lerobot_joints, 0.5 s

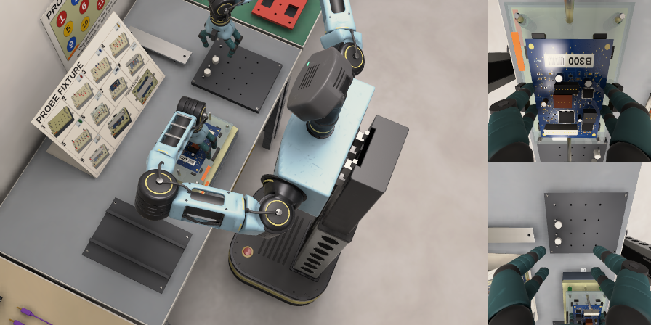R joints 121 60 -123 112 -78 79 47, 443 -262 178, 0 0 -100, -100 1 0, 67, tips 18 -41 131, 19 41 131, -19 41 131, -19 -41 131. L joints 104 22 -116 111 -84 67 84, 386 40 94, 0 0 -100, 100 -2 0, 95, tips 19 55 131, 19 -56 132, -19 -56 132, -19 55 131. Torso joints 770. Base. Camera 27 611 1672, 12 -34 -93, -91 -42 4
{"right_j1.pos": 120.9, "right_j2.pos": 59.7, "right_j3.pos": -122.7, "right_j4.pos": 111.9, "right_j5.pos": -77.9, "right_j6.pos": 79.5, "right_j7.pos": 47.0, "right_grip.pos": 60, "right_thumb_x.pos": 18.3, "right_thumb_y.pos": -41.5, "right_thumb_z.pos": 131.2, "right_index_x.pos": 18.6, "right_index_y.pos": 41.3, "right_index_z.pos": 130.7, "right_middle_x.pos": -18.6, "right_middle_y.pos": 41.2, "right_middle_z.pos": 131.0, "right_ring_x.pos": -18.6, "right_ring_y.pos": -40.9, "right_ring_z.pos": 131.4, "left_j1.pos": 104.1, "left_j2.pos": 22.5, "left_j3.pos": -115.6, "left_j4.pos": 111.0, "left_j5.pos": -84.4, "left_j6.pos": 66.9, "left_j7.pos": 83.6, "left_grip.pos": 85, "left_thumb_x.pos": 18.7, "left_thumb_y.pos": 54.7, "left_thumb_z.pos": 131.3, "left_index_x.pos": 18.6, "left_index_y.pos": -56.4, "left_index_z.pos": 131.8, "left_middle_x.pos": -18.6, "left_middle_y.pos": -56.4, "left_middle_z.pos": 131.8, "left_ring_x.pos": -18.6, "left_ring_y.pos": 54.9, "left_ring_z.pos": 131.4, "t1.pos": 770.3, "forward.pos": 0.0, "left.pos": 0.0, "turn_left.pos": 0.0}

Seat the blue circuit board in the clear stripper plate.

{"right_j1.pos": 120.8, "right_j2.pos": 59.7, "right_j3.pos": -122.7, "right_j4.pos": 111.8, "right_j5.pos": -77.9, "right_j6.pos": 79.5, "right_j7.pos": 47.0, "right_grip.pos": 60, "right_thumb_x.pos": 18.3, "right_thumb_y.pos": -41.6, "right_thumb_z.pos": 131.2, "right_index_x.pos": 18.6, "right_index_y.pos": 41.8, "right_index_z.pos": 131.0, "right_middle_x.pos": -18.6, "right_middle_y.pos": 41.1, "right_middle_z.pos": 131.0, "right_ring_x.pos": -18.6, "right_ring_y.pos": -41.2, "right_ring_z.pos": 131.4, "left_j1.pos": 103.4, "left_j2.pos": 22.3, "left_j3.pos": -116.1, "left_j4.pos": 110.7, "left_j5.pos": -85.2, "left_j6.pos": 66.3, "left_j7.pos": 83.7, "left_grip.pos": 87, "left_thumb_x.pos": 18.7, "left_thumb_y.pos": 56.9, "left_thumb_z.pos": 131.3, "left_index_x.pos": 18.6, "left_index_y.pos": -58.6, "left_index_z.pos": 131.8, "left_middle_x.pos": -18.6, "left_middle_y.pos": -58.6, "left_middle_z.pos": 131.8, "left_ring_x.pos": -18.6, "left_ring_y.pos": 57.2, "left_ring_z.pos": 131.4, "t1.pos": 770.3, "forward.pos": 0.1, "left.pos": -0.1, "turn_left.pos": 0.0}
